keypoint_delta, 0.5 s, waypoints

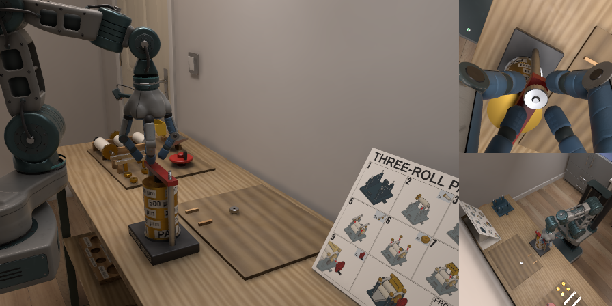R -188 346 990, 0 100 0, 97 0 23, 36, tips 0 -27 157, 28 0 157, 0 27 158, -27 0 158. Base. Camera 562, 0 33 94, 100 -1 0

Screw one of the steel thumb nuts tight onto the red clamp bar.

R501500500540500463456501537t500500500i500500500m500501499r500500500 B500500500
